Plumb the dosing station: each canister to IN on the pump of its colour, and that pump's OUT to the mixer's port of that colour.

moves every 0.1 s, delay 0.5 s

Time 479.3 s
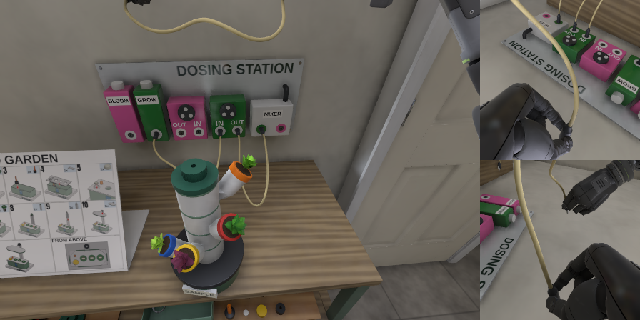C538 R518499385475546585403483480001t517535624i517557625m507545563r490543556l478542551e582530302 L447501375444541572422444471002t515464624i516441626m506454562r489457556l478459551e418504281 E500533

B500491500
hold
hold
hold
hold
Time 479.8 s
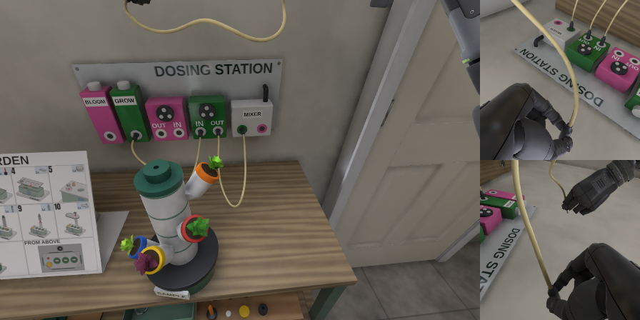C538 R518499385475546585403483480002t516534624i517557625m507545563r490543556l478542551e582529302 L447501375444541572422444471002t515464624i516441626m506454562r489457556l478459551e417504281 E500533

hold
hold
R500510501499500500500 L498510501499500500500
R499524504 L493522504
R499539508498500500500 L488537507498500500500
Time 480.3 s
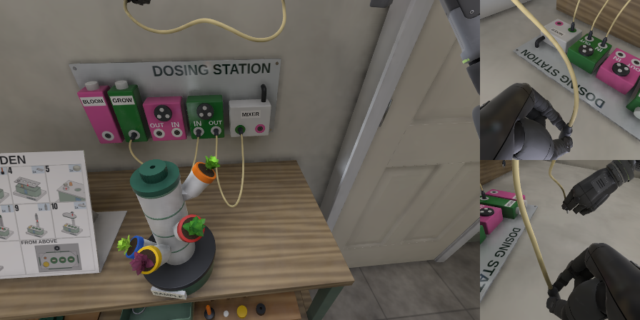C538 R518499385475546585403484480002t516534624i517557625m507545563r490543556l478542551e583529302 L447501375444541572422445471002t515464624i516441626m506454562r489457556l478459551e419504281 E500533

R499547510497499501500 L486545509497500500500
R499553510496499501500 L486551510496501500500t500488496e480521505
R499554509496499501500e509531502 L487552509496501500500e482521505
R500556508495500501500e508530501 L488554507495501500500e484521505
R500555507495500501500e506530501 L490554506495500500500
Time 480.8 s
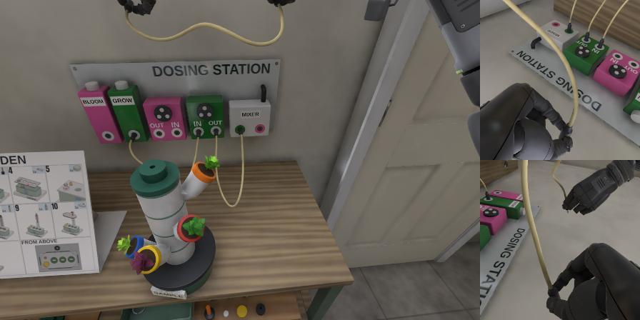C538 R517508387475547584403483481002t516534624i517557625m507545563r490543556l478542551e584535303 L444509377444542572422444472002t515464624i516441626m506454562r489457556l478459551e414507282 E500533

R499556506494499501500e503530501 L493554505494500500500
R499557505493499501500 L495556504493501500500
R500557503492499502500 L497556503492501500500
R500557501492499502500 L498557502492501500500
R501556501492499502500 L500556501492501500500e499520508
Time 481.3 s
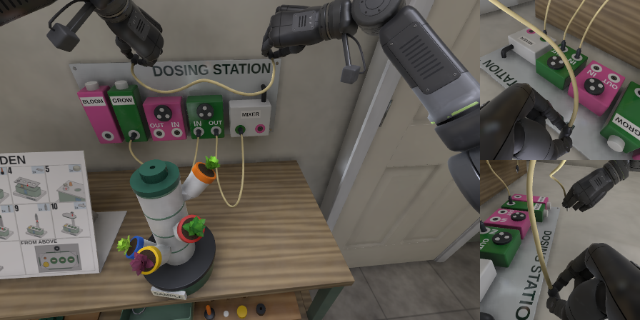C538 R517532391474553581404481481002t516534624i517557625m507545563r490543556l478542551e589548304 L439533381445546569422442476002t515464624i516441626m507454562r489457556l478459551e406516284 E500533

R501555501492499501500 L500554500492501500500
R500555501492499501500e496523498 L500554500492501500500
R500551502492499501500e493520499 L500551501493501500500
R499540507494499501500e488514502 L500540507495500500500
R499527511t503527488 L500526511
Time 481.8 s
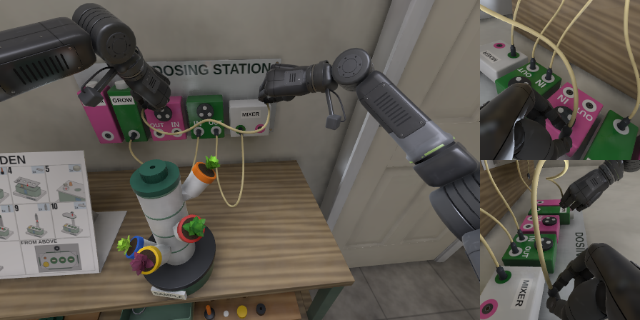C538 R517562393471562573405476482002t516534624i517557625m507545563r490543556l478542551e590563303 L437562383445555563422440484002t515464624i516441626m506454562r489457556l478459551e402527288 E500533

R499513509499500500500 L500512509499500500500
L499504503
L500498499
hold
hold
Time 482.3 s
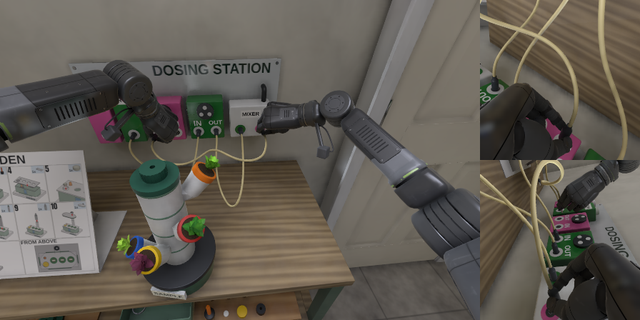C538 R516586395469570565405472484002t516534624i517557625m507545563r490543556l478542551e588574303 L436586385446562557421439492002t515464624i516441626m506454562r489457556l478459551e404536292 E500533

R500499501500501500500 L500499502501500504500
R500499502500502500500t503531486i505470485 L501500504501499508500t502486495i503516494
R500499502500503500500t504531485i506470484 L501500504501499511500t502485495
R501499502500503500500t504532485i506469484 L501499504500499511500
R501499503 L500499504500499507500
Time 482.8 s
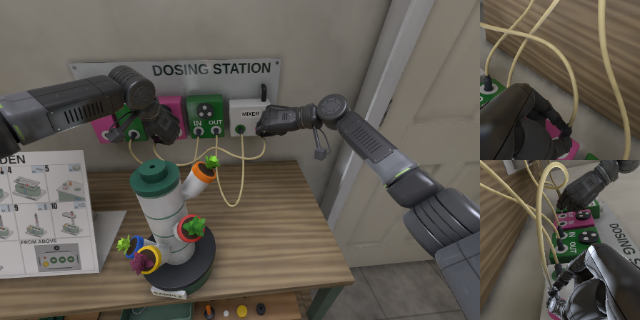C538 R516588397469570564405473484001t516535624i517557625m507545563r490543556l478542551e585575304 L436588387446562557421439492002t515464624i516441626m506454562r489457556l478459551e405539294 E500533

R500499503500501500500 L500499504
R499499504500500499500 L499499504500500501500
R499499505501499497500 L500499505499501502500
R500499506502498493500 L500500506498502507500
R502500508502497488500 L501501508497502512500t501483494i502518493
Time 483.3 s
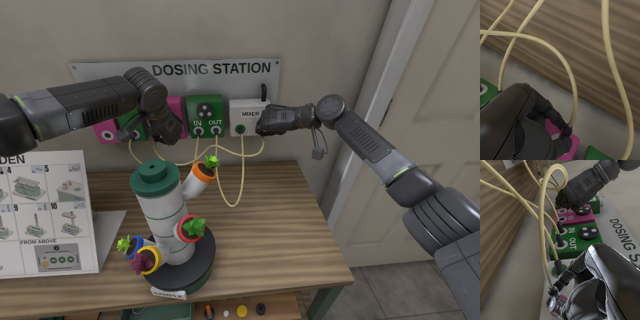C538 R516589399472570565405473488001t517535624i516557625m507545563r490543556l478542551e584575304 L436589389437553556431428491002t515464624i516441626m506454562r489457556l478459551e411538297 E500533

R501500510502497484500 L501502509496502516500t501480492i503521491
R501501511502498484500 L500502510497502516500t501477491i504524490e531500510
R501501508501499489500t502531485 L498501508498501511500t501474489i505527488
Lt500471487i506529485
R503501506501501498500 Lt500469485i506532482
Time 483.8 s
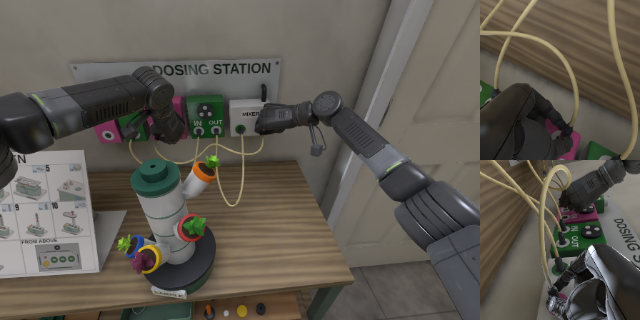C537 R516589402476571566403481485001t518535624i516557625m507545563r490543556l478542551e580571307 L436589393433549556438422495002t516464624i516441625m506454562r489457556l478459551e417539301 E500533

Li506533482
Rt500530486i507468483 Li506532483
R503501504t499516494i503483493 L499499503t499484494i503517493
R501499500t500499500i500499500 L500498500t500501500i499500500
R500499496501502500500i500501500 L500498497501501501500i500499500
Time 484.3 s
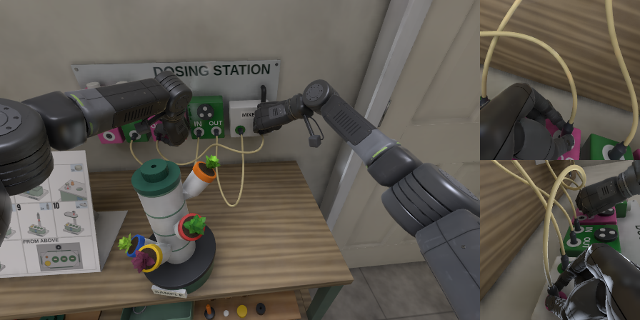C537 R515589404484573566402496481001t519536624i516558625m507545563r490543556l478542551e574566310 L436589395427541555450414499000t518463624i516441625m506454562r489457556l478459551e426539304 E500533

R500500492501503500500t500499500i500501500 L500499494503502501500t500502500i500499500
R501501488502504500500t500499500i500502500 L499500490504502500500i500499500
R500500486503504500500t500498500i500502500 L499500487505503500500t500502500i500498500
R500500488t500496499i499503499 L498500487505503500500t500502500i500497500
R499500493501502501500t500498499 L499500489505503500500
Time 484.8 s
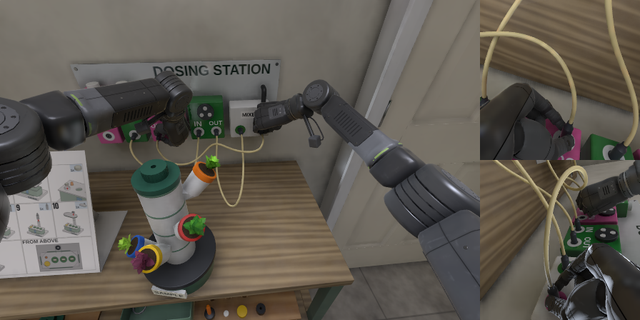C537 R515589403485573567402497482003t519534624i516559626m507545563r490543556l478542551e576566309 L436589394427541555450413499003t518465624i516440625m507454562r489457556l478459551e425539303 E500533

Rt499499500m500501503r500498503l500499501 L499501492503502500500
Rt498500501i500501500m500500505r500498507l501498505 Lt499501500i499500500m500501504r500502504l500500502
Rt497500501m500497506r500500505l500498504 Lt498501500m500500505r500501503l500501503
Rm500499506r500500503l501498504 Lm500503506r500502507l501502506
Rm499501504r500500502l500499504 Lt498501500m500501506r500500504
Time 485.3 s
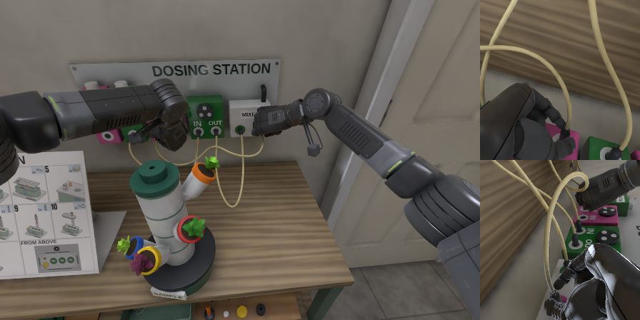C538 R516589398489570570401497488008t518530623i515563625m507545563r490543556l478542551e584569305 L436590389430536562451413494008t518468624i516437625m506454562r489457556l478459551e416536299 E500533

Rm499501504 Lm500499504r500500504l500500503
Rr500500502 Lm500499504r500500502l500500502
Rm500500502r500500502l500500502 Lt499495500i501506500m500500504r500501503l501500503
Rm500500502 Ll501501502
Li501506500
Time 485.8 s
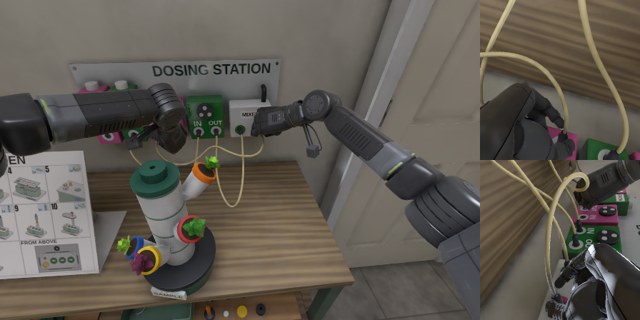C538 R515590398489571570401496488009t516530624i515564625m507544571r490541562l479539556e584570305 L436590388430535563451413494008t516469624i515436626m507457569r490459562l478461556e415535298 E500533

Rr500499501 Lt500495500i501506500
Lt500495500i500501500
Lt500497500
Lt501487495i502516494m500500499r500500499l500500499
Lt503474487i506530485m500500497r500500497l501500497
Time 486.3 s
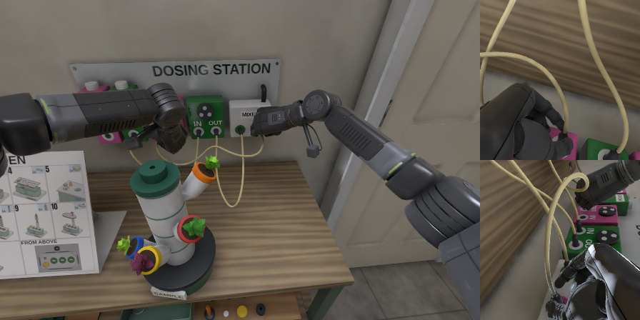C538 R515590398489571570401496488009t516530624i515564625m506544574r490541565l478539560e584570305 L436590388430535563451413494002t515465624i516441626m507456574r490460566l479461560e415535298 E500533

L500498500t505461477i509541475
L499497500m500500497r500500497
L499496501501501499500t504468484i507533482m500500497r500500497l501499497
L499496503501501497500t504469485i507532483m500500497
L499496505501500495500t504466481i507535479m500500497r500500497
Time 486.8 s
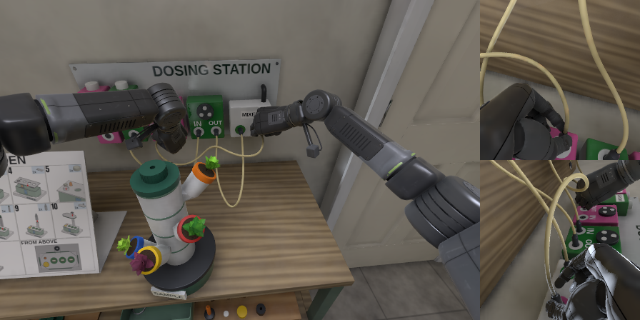C538 R515590398489571570401496488009t516530624i515564625m506544574r490540566l478539560e584570305 L436590388430535563451413494000t515462624i516444625m507456573r490460564l479461559e415535298 E500533

L498496507501500493500t505461478i509539475m500500497r500499497l500500498
R500499500 L497497507501500494500t506458474i510542471m500500497l500500498
Lm500500497r500499497l500500498
Lm500500497l500499498
Li509542471m500499498r500499498
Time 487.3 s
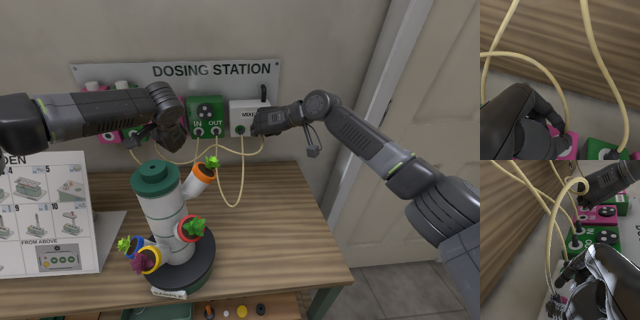C537 R515590398489570570401496488009t516530624i515564625m506544574r490540566l478539560e584570306 L436589389432538563447415494000t516462624i516445625m507456568r490460560l479460554e414536298 E500533

L497498506
L497498506
L497498506502500498500
L495499506502500493500
L493499507502500487500
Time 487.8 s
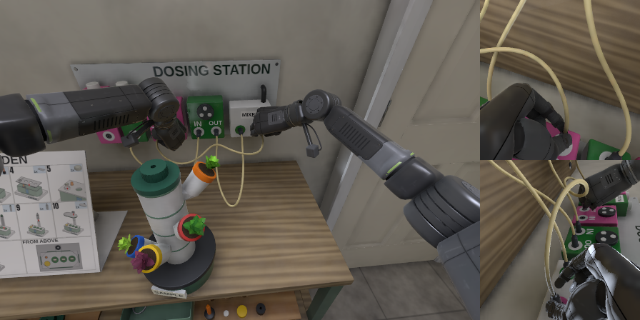C537 R515589398489571570401496488009t516530624i515564625m506544574r490540566l478539560e584570306 L436589390434541563443418494000t516461624i517445626m507456564r490459556l478459551e413536298 E500533

L493498509503501484500
L493496510503500483500
L494496510503500484500e486505493
L494496509503500486500t504462476m500500499r499499500l500499500
hold
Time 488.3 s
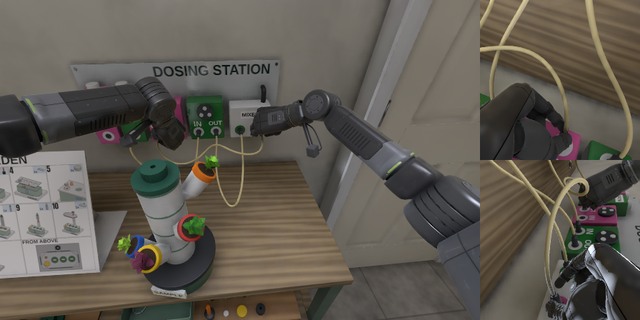C537 R515589398489570570401496488009t516530624i515564625m506544574r490540566l478539560e584570306 L436590390438546563436424493000t516460623i517444626m507455563r490458556l478459551e410538297 E500533

hold
hold
hold
L496498510501500507500
L495498510501500515500
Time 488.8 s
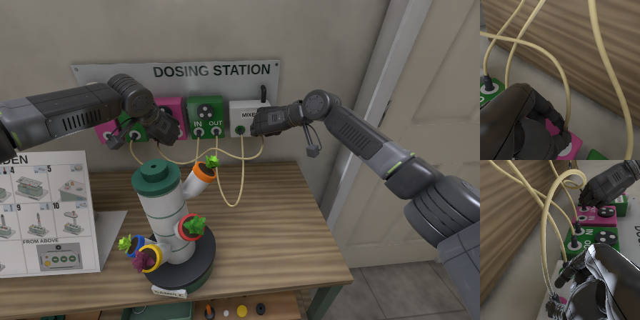C537 R515589398489570570401496488009t516530624i515564625m506544574r490540566l478539560e584570307 L435589390450558565420440491000t517459623i517442626m507455563r490458556l478459551e404540294 E500533

L496498510500500520500
L498500508500499521500
L498500507500499522500
L498500507500500520500
L497499507500500514500
hold
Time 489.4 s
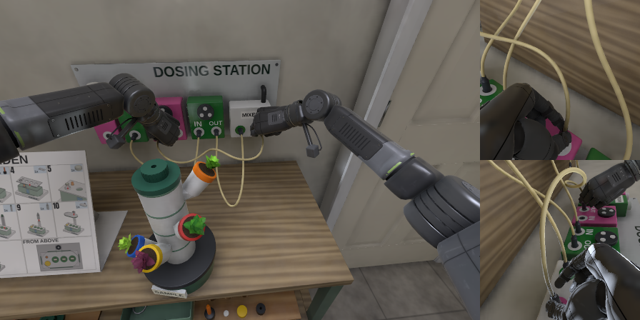C537 R515589398489570570401496488009t516530624i515564625m506544574r490540566l478539560e584570307 L435589391446554565425434492000t516458623i517442626m507455563r489457556l478458551e405539295 E500533

L496498507
hold
hold
Rt499505500i500496500 L497498504
R500500500500499499500 L498498501
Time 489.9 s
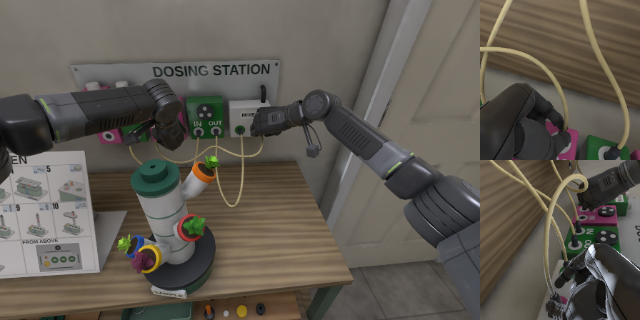C537 R515589398489570570401496488009t516530624i515564625m506544574r490540566l478539560e583570306 L435589391432537563449414495000t516459623i517442626m507455563r489457556l478458551e415537300 E500533

Ri500496500 L499498498
Rt500504500i500496500 L500498495
Rt500504500i500496500
Rt500499500i500495500
Ri501495500
Rt502516494i503485494m500500498r500500499l501500499
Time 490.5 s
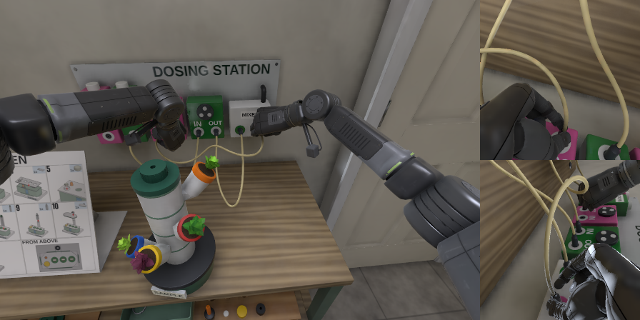C537 R516590398489571570401497487003t515534624i515561625m506544574r490540566l478539560e584569306 L435589390431536563450413495000t516459623i517442626m507455563r489457556l478458551e415536299 E500533

Rt504534484i506471484m500500497r500500497l501500497 L501498498
Rt505540479i507466478m500500497
R500497498t503532485i505472484m500500497r500500497
R500496499t503523491i504479490m500500497r500500497l501501497
R501496502500500502500t502520492i503481491m500500497
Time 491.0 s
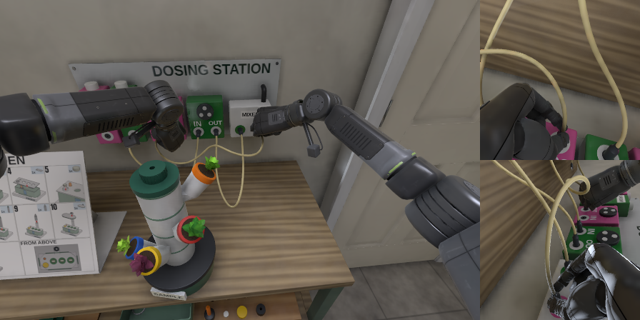C538 R516590397489571570401497487001t515534625i516556626m506544574r490540566l478539560e584569305 L435589389431535563450413494000t513458622i516442626m507455563r489457556l478458551e414536297 E500533

R502497504500500504500m500500497r500500497
R503498505500501506500t502525489i504476488m500500497r500500497l500500498
R502498505500501507500t502529486i501472485m500500497l500500498
R502499505500500505500t502533483i502468481m500500497r500501498l500500498
Rt503536481i506466479m500500497l500501498
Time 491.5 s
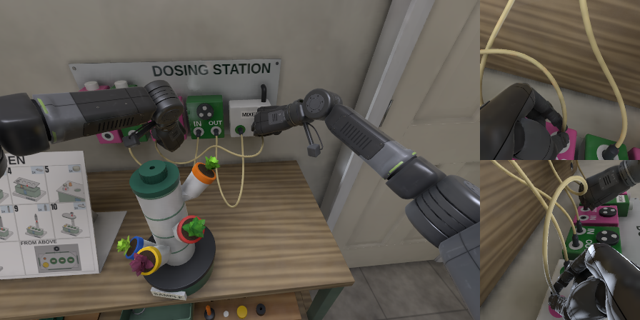C538 R516589397489571570401497487000t515539624i516555625m506544570r490540562l479539556e584569305 L435589389431535563450413494000t513458622i516442626m507455563r489457556l478458551e414536297 E500533

Rt502531485i506470484m500501498l500501499
Rt501526489i504475488r499502500l500501500
Rt500520492i503480491m500500501
Rt499515495i502485494m500499503r499501501l500500502
R503501505500501504500t498510497i500490497m500499504r500499502
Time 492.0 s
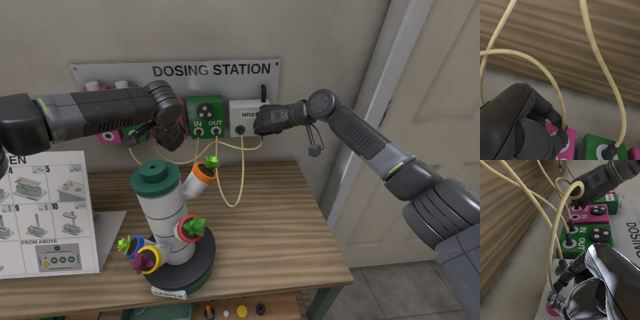C537 R516589399483571569401488487000t517539624i517555625m506544566r491540558l479540553e584571305 L435589389431535563450413494000t512458622i516443626m507455563r489457556l478458551e414536298 E500533

R504503506500501510500t497507498i499493498m500499504r500499503l500499503
R505503508500501515500e500513498
R506503509499501517500m500500502r500499503l501499502 Le502495499
R506502510499501517500
R506502510500502516500
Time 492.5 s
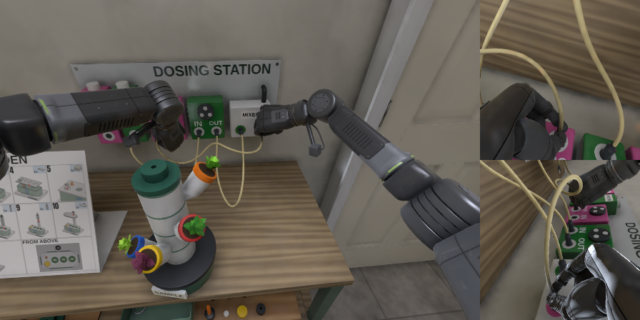C537 R516589399482571568402488487000t518539624i517556625m506544566r490542558l478541553e583572306 L434589390430535563451413494000t510456621i517443626m507455563r489457556l478458551e415536299 E500533

R505503509500502512500
R504502509
hold
hold
R502501509502502493500i501491497m500500501l500500501
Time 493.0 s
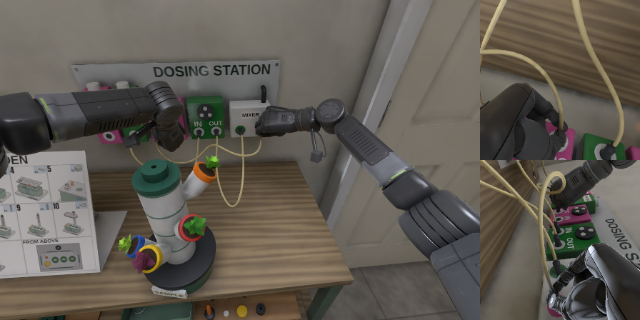C537 R516589400465567566408464487000t519539624i517557626m506544569r490540562l479539556e584579305 L434589390430535563451413494000t510456621i517443626m507455563r489457556l478458551e415535299 E500533

R501500509503502485500
R500500509503502480500
R500501509503502479500
R500502509503502479500
R501502509503501480500
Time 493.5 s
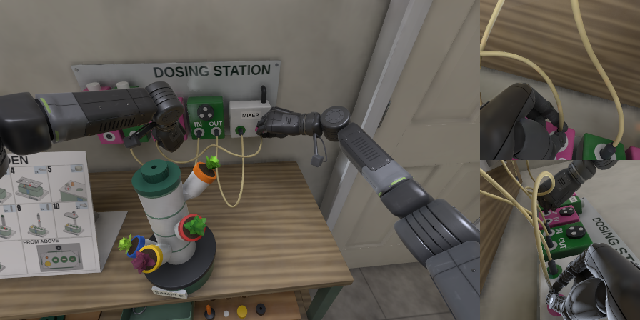C537 R516590400460564565411457488000t519539624i517557626m506544569r490540562l479539556e583580304 L434589390430535563451413493000t510456621i517443626m507455563r489457556l478458551e415535299 E500533

R502502507502501487500
R503502507
hold
hold
R503501504 L504499499t510469482i508540475m500500501
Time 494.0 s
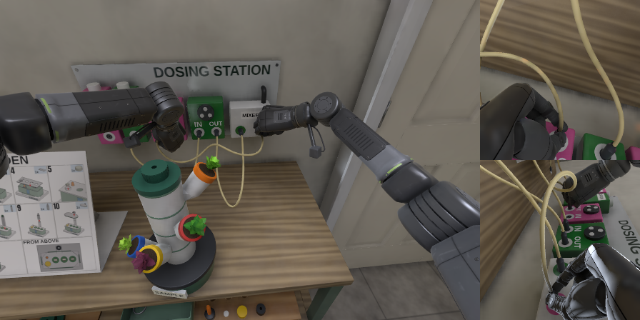C537 R516589401482571568402488487000t519538625i517556625m506544570r490540563l478539557e582570307 L434589390430535563451413494000t510456621i517443626m507455563r489457556l478458551e415535299 E500533

R502500501 Lt507486494i504523489m500501505r500500503l501501503
R501500497 L505499498t505508502i499500498m499501510r501502508l501503505
R500499495 L506498497t504516503i498490500m499500507r500501506l500502504
R500499495 L509494493t504516502i499488500m500500503r500501503
R500498497 L512489489t502513501i499488500m500500502r500500502l500500502
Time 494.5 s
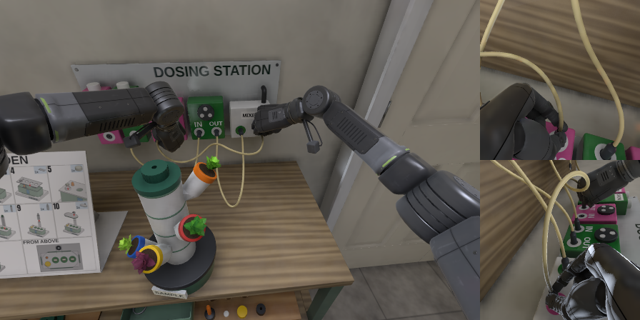C537 R516589401488571569401496487000t519538625i517556625m506544570r490540563l478539557e581568307 L434589390431535563451413494000t510456621i517443626m507455563r489457556l478458551e415535299 E500533

L513487485t501504500i500496500m500500502r500500502
L514486484
Rm500500499l500500499 L513487486t499498500i500502500m500500502r500500502l501500502
Rr500501499 L511490489i500502500
L506494493r500501501
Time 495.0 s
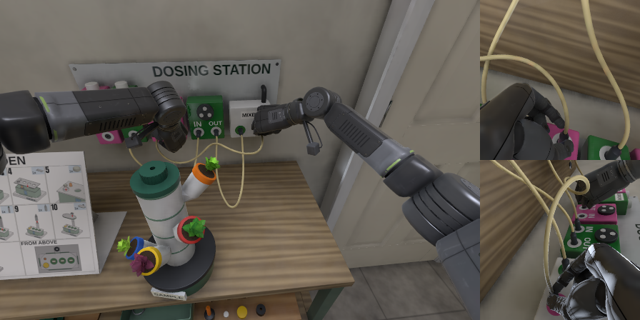C538 R516589399489571570401496488000t516538625i516556625m506544570r490540563l478539557e583569305 L437589388431535563451413494011t515472624i515435625m506456571r490459563l478461556e415534297 E500533

Lr500501501l500500501
hold
hold
hold
Ri501493498
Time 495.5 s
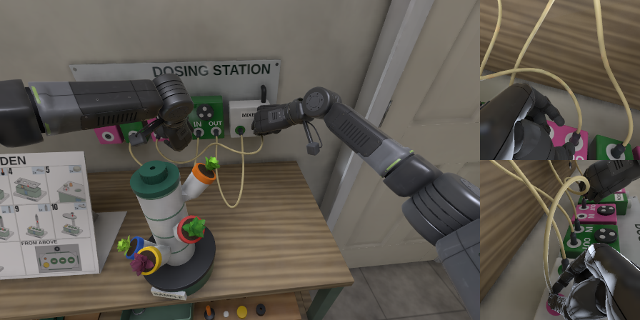C538 R516589399489571570401496488000t516538625i516556625m506544570r490541562l478539556e583569306 L443583382431535563451413494013t515473624i515433625m506456574r490459566l479461559e415530296 E500533

Rt500503499i500497499m500500501r500499501l501500501
Rt500495500i500505500m500500502r500499503l501500502
Rt500490500i499510500m500499504r500499503l501500503
Rt500489500i499511500l500500502
Ri499507500m500500502r500500502l500500502
Rt499497500m500501501
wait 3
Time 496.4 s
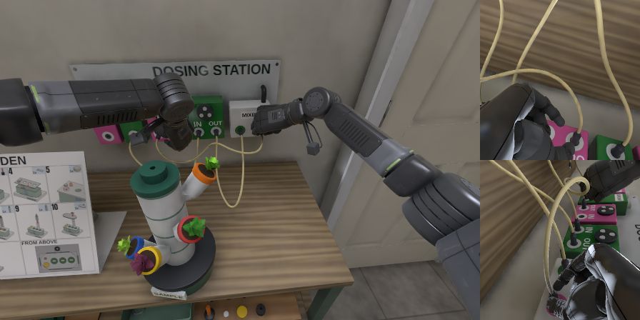C538 R515589399489571570401496488008t515530625i516564625m506543573r490540565l479539559e583568306 L443583382431535563451413494013t515473624i515433625m506456574r490460566l478461559e415530296 E500533

R500498498 L500498498500500499500
R500494495 L498493496501501496500
R501490492 L495487494501501492500
R502483487 L492478490501502486500
R501478483e513490497 L489473487500503482500
R500468478500499499500e515484496 L486467484501504478500
R499461474500498499500e514481496 L485465483501504475500
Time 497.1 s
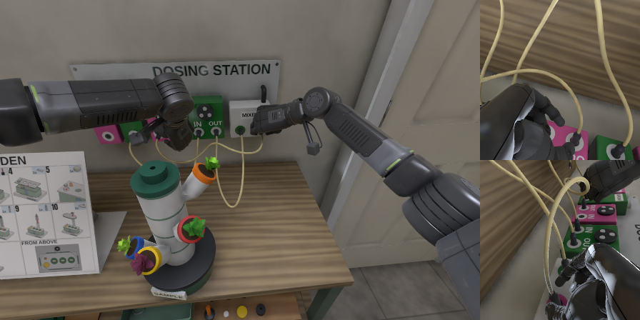C538 R515588398489571570401496488013t515527625i515566625m506544574r490540566l479539560e583568305 L443583381432536563449414494013t515473624i515433625m506456574r490460566l478461559e414530296 E500533

R498454471500496500500e512480496 L484462482501504473500
R496452470499494500500e508480496 L484462482501504473500
R496451470499494500500e504479498 L484463483501504473500
R495450470499494500500e503475498 L485463483501504473500
R496451470499494500500e502475498 L485464483501504474500
